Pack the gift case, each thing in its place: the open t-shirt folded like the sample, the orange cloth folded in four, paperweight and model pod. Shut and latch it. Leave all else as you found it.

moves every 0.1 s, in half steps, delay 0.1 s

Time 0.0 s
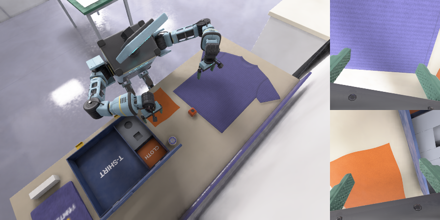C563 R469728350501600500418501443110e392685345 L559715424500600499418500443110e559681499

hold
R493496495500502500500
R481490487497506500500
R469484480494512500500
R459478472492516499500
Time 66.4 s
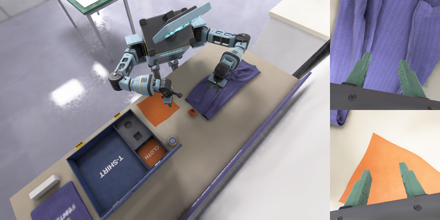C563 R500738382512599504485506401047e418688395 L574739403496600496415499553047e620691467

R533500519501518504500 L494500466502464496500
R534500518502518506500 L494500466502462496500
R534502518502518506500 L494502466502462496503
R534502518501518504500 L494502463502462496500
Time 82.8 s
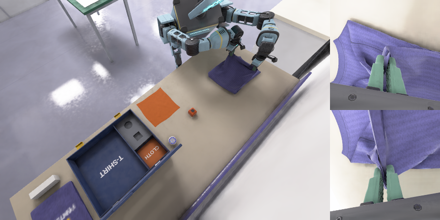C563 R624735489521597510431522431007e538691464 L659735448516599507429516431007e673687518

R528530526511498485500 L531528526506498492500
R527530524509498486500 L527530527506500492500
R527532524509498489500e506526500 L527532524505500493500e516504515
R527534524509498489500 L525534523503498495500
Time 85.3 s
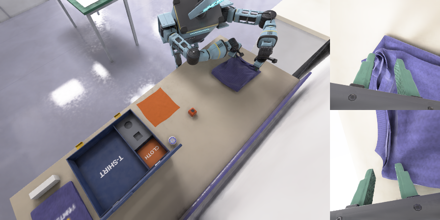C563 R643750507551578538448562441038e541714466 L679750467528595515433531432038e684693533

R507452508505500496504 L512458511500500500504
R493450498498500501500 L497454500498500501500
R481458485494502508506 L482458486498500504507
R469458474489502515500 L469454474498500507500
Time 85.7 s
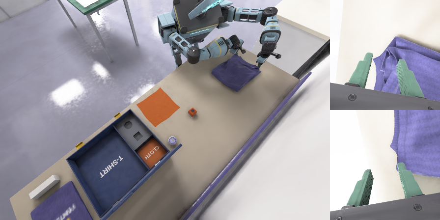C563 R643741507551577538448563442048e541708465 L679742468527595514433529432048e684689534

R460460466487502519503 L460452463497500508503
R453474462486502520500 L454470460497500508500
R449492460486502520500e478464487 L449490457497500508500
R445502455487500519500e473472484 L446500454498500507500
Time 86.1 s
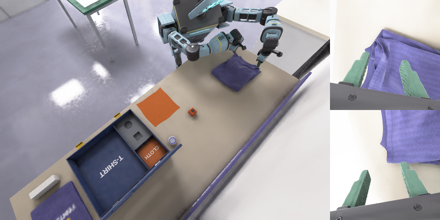C563 R632734498539588528439547436051e538699463 L669734458520597512431523432052e679686526

R442502452487500519504e470476484 L442502450498500507504
R438502451490502519500e470478484 L440502447498500507500
R438504451490502519500e467480484 L438502445497500508500
R438504448489500521500 L438504445497500508500
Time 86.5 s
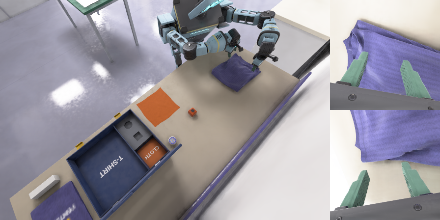C563 R621734489528594521433534434055e530694459 L658735448516598511430519431056e670686515

R437504449489500521504 L440504444497500505504
R437504449487500519500 L440504447498502507500
R439504449489500518500 L441504448498502507500e442500455
R445508453492500512500 L445508450497500505500
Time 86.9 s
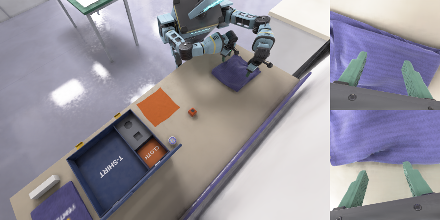C563 R607735478514598512430518431059e523691456 L644735436510599510428514432060e658687504

R448516456494500508500 L446514451
R449528457497500505500e450506483 L446528451
R453534459498500504503 L449534454498500501500
R461532465 L459532462
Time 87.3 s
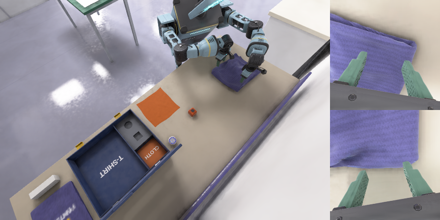C563 R595741466508599508429512431059e514693452 L631741424508599508428511431060e643691495

R470526475498500501500 L469526471497500500500
R482514486 L484516485
hold
hold
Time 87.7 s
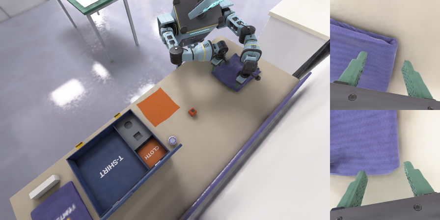C563 R590744463508599507428511431062e509695451 L627744420508599507428511431060e637694492

L500498500
hold
hold
hold
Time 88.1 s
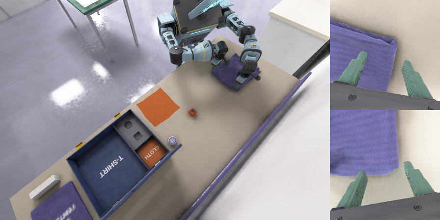C563 R590744463508599507428511431062e509695451 L627744420508599507428510431060e637694492

R500510500 L500510500
R499520498 L500522497
R497530497 L500532497
R496534495 L499534496502500499500
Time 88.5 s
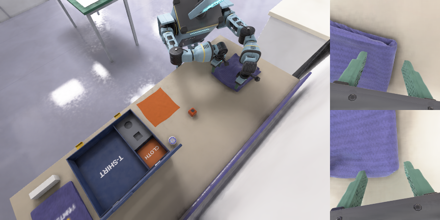C563 R590749462508599507428511431062e509697450 L627749420508599507428511431060e637696492

R497536497502500499500 L499536496
R497536497 L497536497
R496536495 L500536497
R497536497500500500497 L500534497
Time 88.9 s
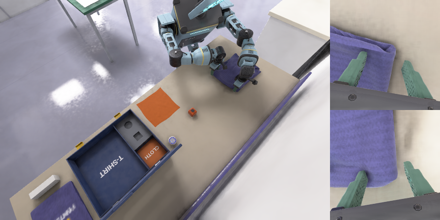C563 R590756462508599508428512431062e508702450 L627756419508599508429511431060e635701491

R497532497e497512500 L499532496502500499500
R497526497502500499494e497508500 L497526497502500499494
R499514498 L500514500
R500508500498500501494 L503506503498500501493
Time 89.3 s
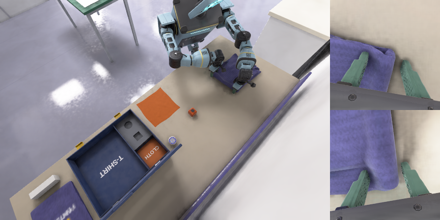C563 R589761461510599509429513431053e507704450 L627761419509599509429512431054e632703491

R501506502 L503506503
R503506503500500503492 L504506502500500503493
R503506503498500504500 L504506502500500503500
R501506502498502504494 L503506503497500503493
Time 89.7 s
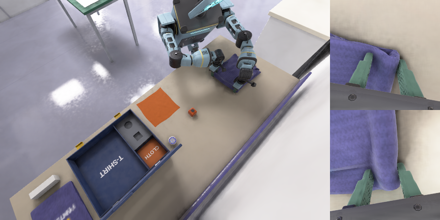C563 R590760462509599508429512431040e509703450 L627760420508599508429512431041e635703491

R503506503497500503500 L503506503497500503500
R504506502495500504493 L504506502498500504493
R503506503497500505500 L505506503498500504500
R501506502497500505492 L503508503497500505493
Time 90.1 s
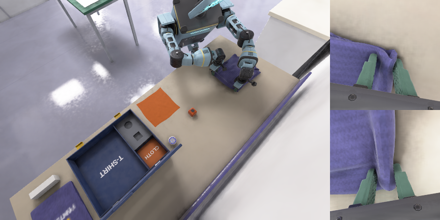C563 R591760463507600506428509431028e510703450 L628760420507600506428509431028e639702492

R504506502497500505500 L505506503495500504500e526494509
R505508503497500505490 L504508505495500504490
R505506506497500503490 L507506505498500504490
R507506505497500503493 L508506506500500503493
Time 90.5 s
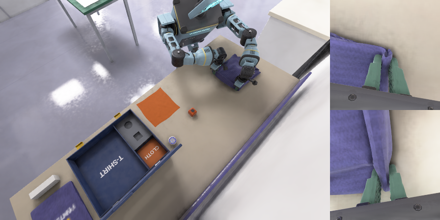C563 R592760464505600504428506431013e513702451 L629760421504600504428505431013e643701494

R505506503500500503493 L507508505500500500493
R503508503501500502495 L505506503
R501508502500500500495
R501506502500500500495
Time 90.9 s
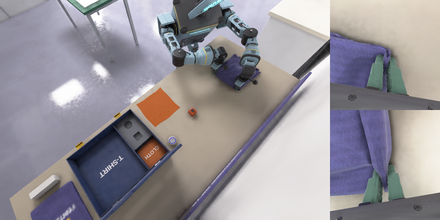C563 R592760464504600503428505431010e514702451 L629760422504600503428505431008e645701495

hold
hold
R501500502 L503500500
R501492502 L503492500
R501482502 L503484500
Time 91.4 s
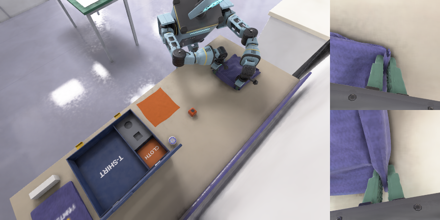C563 R592759464504600503428505431009e514701451 L630759422504600504428505431008e645701495

R500474500 L500476500
R497470500500498500500 L500468500
R496466498 L499462498498498501500
R496460498500498500500e496470501 L499460498
